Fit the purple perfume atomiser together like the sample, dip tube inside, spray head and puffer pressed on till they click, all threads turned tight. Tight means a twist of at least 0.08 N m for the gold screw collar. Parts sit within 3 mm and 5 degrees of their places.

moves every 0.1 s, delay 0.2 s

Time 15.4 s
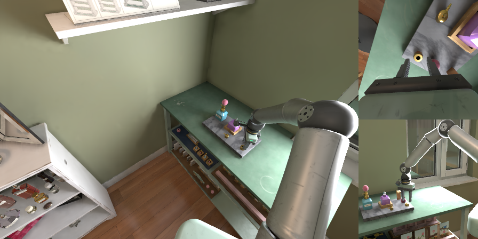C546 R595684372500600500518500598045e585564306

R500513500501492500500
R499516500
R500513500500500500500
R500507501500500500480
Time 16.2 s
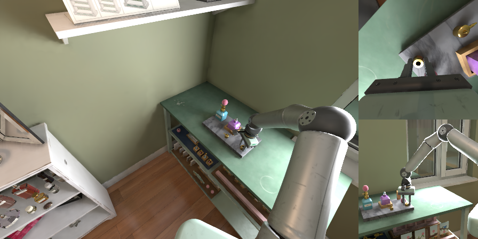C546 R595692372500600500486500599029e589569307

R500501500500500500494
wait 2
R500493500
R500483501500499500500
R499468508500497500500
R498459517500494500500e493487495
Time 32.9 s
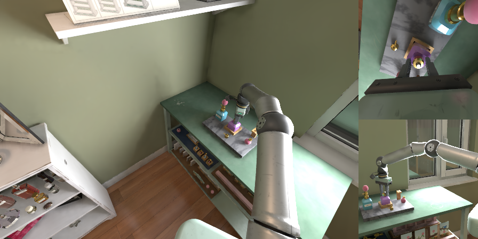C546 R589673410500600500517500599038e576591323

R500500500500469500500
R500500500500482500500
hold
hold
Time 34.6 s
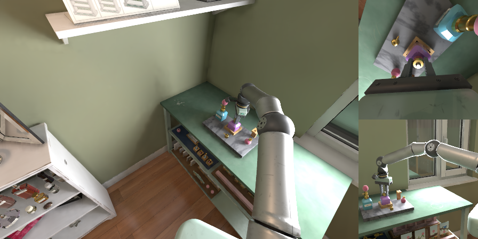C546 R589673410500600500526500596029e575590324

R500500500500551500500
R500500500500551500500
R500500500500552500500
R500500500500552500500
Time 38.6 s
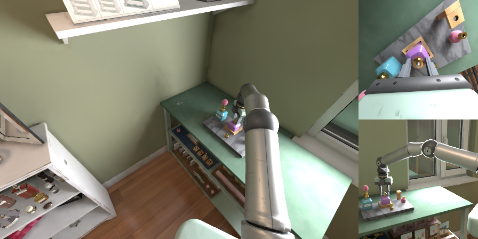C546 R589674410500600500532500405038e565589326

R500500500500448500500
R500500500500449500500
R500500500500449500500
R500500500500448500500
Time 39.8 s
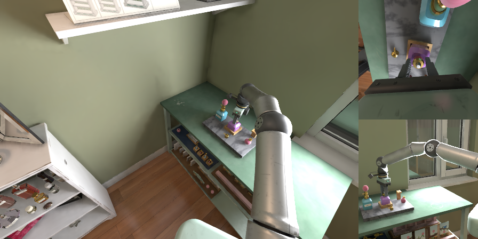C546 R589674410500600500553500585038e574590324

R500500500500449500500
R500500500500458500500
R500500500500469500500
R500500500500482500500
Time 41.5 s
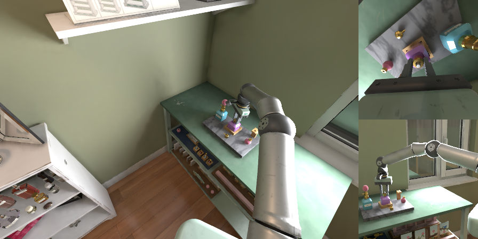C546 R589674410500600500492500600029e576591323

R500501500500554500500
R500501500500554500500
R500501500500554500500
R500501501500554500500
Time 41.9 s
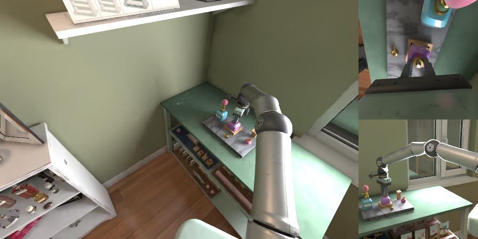C546 R589674410500600500566500575029e573590324

R500501501500554500500
R500501501500554500500e496501501
R500501500500554500500
R500501500500554500500
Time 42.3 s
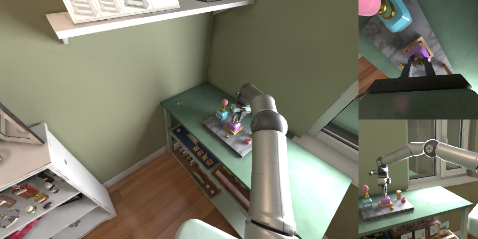C546 R589674410500600500600500503029e570590325

R500501501500554500500
R500501501500554500500
R501501500500554500500
R501501500500554500500
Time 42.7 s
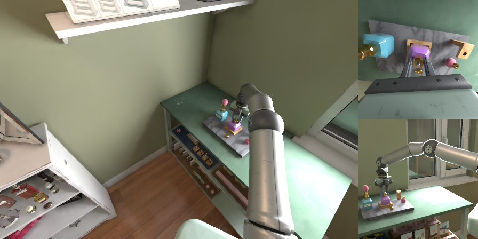C546 R589674410500600500563500422029e566590326

R501501500500554500500
R501501500500554500500
R501501500500551500500
R500501500500547500500
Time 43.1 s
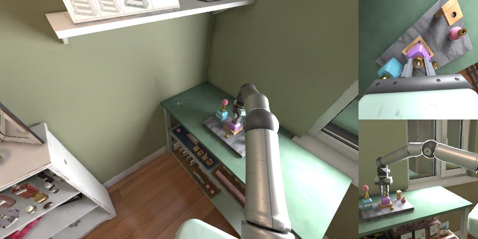C546 R589674410500600500496500400029e564590326

R501500500500538500500
R501500499500529500500
R500501499500524500500
R500501500500523500500
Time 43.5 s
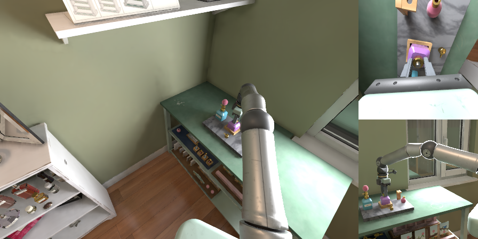C546 R589674410500600500433500426029e562591327

R500501500499523500500
R500501500500523500500
R500500499500522500500
R500500499500523500500
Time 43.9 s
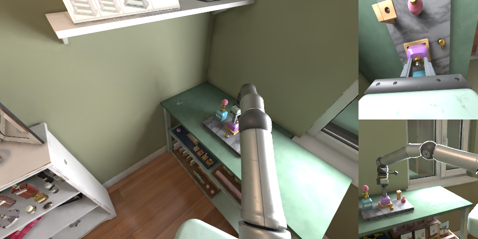C546 R589674410500600500411500454029e560591327

R500500500500522500500
R500500500500520500500
R500500500500513500500
R500500500500506500500
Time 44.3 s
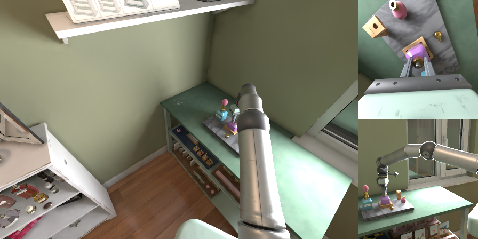C546 R589674410500600500401500489029e559591328

hold
hold
R500500500500501500513
hold
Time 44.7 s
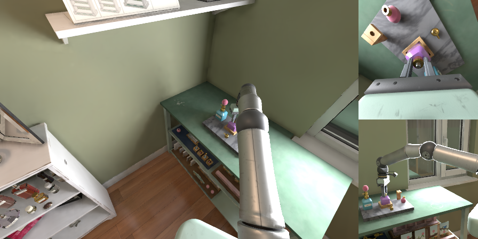C546 R589674410500600500400500496029e559591328

hold
hold
R500497500500499500500
R500489500500497500500
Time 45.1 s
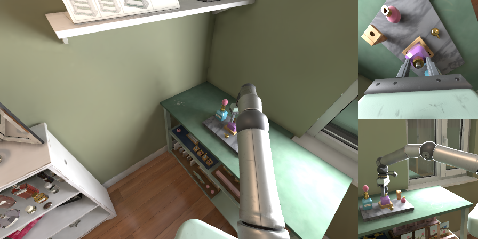C546 R589674410500600500400500497042e559591328

R499480499500495500500
R497473497500494500500
R494474493500486500500
R491485488500470500500
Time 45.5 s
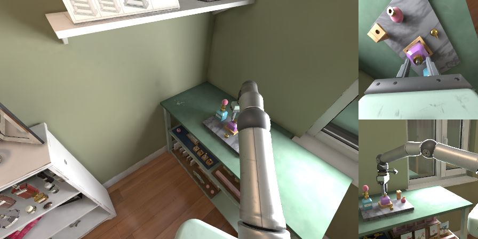C546 R589668409500600500400500492042e558589327

R488496486500457500500
R487502485499452500500
R488505485499452500500
R488507485500452500500
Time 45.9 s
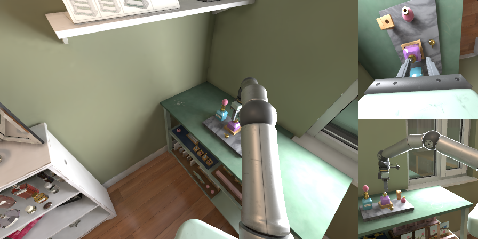C546 R585662404500600500416500446042e556577323

R488509485500452500500
R489511486500452500500
R491514488500458500500
R491519489500472500500
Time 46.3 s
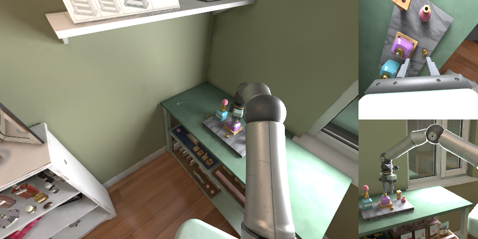C546 R579666398500600500474500403042e556570319

R492523491500485500500
R496524494
R499521498500499500500
R499515499
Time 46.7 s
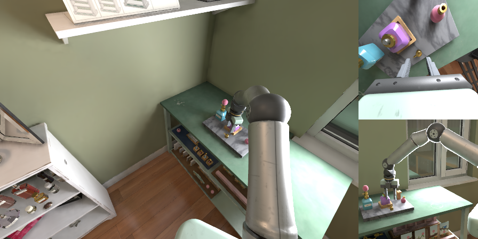C546 R576675393500600500511500401042e557568318

R499509500
R500504500
hold
hold
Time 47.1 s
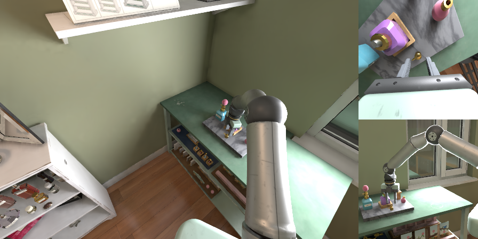C546 R576680393500600500511500401042e558571320

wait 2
R500505500500500500476
R500510500
R499513500
R499513500
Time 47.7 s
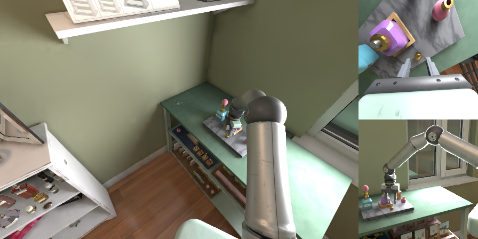C546 R576681393500600500511500401027e558572320

R500510500
R500506500
hold
hold
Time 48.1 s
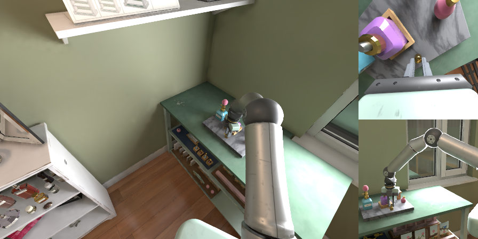C546 R576686393500600500511500401018e558575322

R500500500500500500482
hold
hold
hold
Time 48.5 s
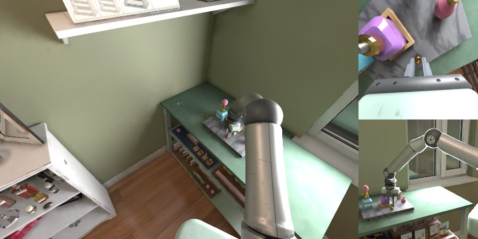C546 R575687393500600500511500401006e558575322

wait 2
R500492500
R501481501
R505466506
R510455513500501500500
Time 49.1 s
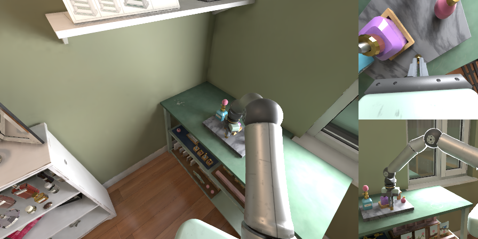C546 R575686393500600500511500401006e558574321

R517452521499502500500
R522455527499502500500
R522463527500502500500
R518472523501502500500
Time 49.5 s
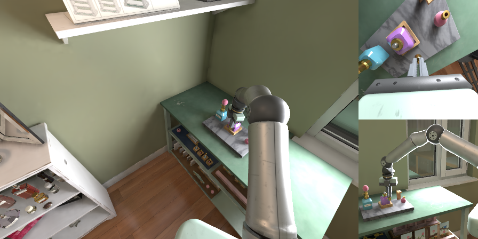C546 R580668398500600500510500400006e559571320

R513487517
R509502511
R505508505
R502508502
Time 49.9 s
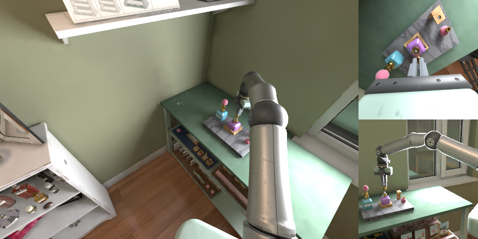C546 R588656409500600500507500400006e564581323

R500505501
hold
hold
hold
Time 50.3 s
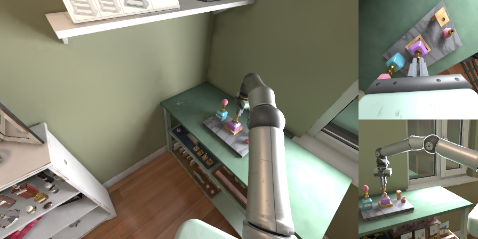C546 R589659410500600500507500400006e565583324

hold
R500501499500501500500
R501503499500502500500
R501505500
R501506500
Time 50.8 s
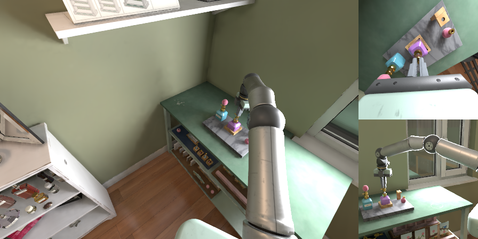C546 R589659410500600500506500400006e565583324

R501505500500501500500
R500505500
R500505500
R500506500
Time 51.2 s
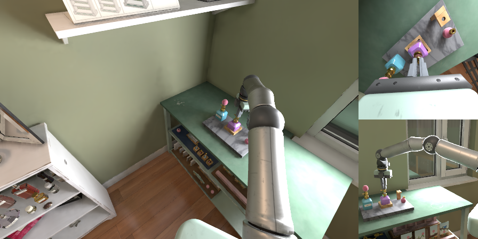C546 R590662410500600500505500400006e565584324

R500505500
R500505499
R500507499
R500509500
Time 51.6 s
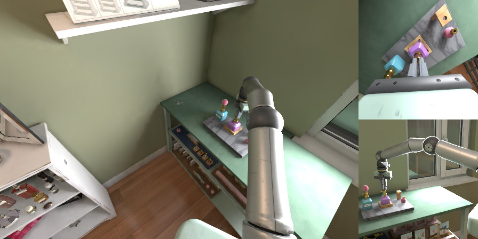C546 R589664410500600500505500400006e565585325

R500511500
R500514499
R500516499
R500518499
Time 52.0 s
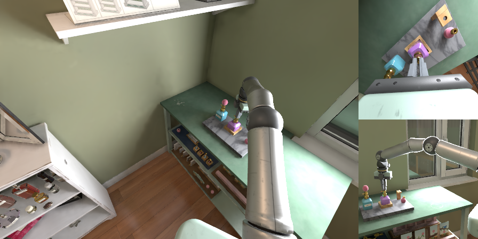C546 R590664410500600501505501400006e565585325

R500520499
R500522499
R500525499
R500502501499500500500
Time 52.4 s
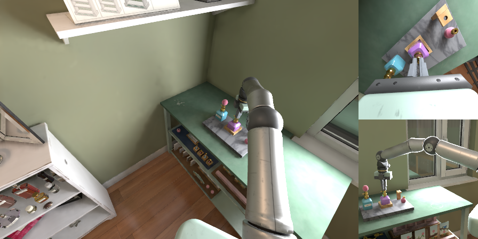C546 R590664411500600501505501400006e565585326

hold
R500502500
hold
hold
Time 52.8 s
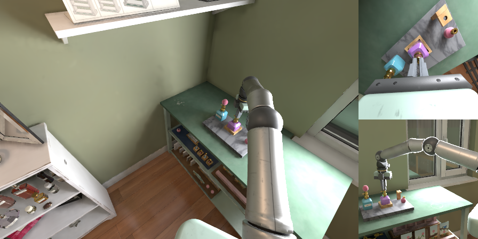C546 R589664410501600500505500400006e565585325

hold
R500499499499500500500
R500497499
hold
hold
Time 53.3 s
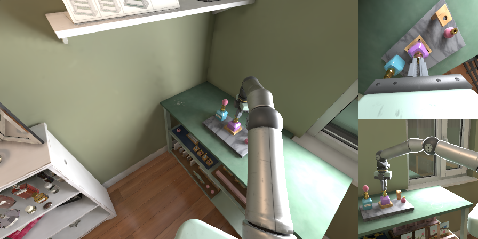C546 R589664410500600500505500400006e565585325

hold
R500499500
R500501500
hold
R500501499500500500540
R500501499500500501540
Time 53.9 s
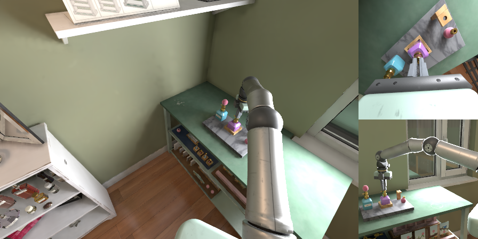C546 R589664410500600500505500400006e565586325

R500501499500500501540
R500501500500500500512
hold
hold
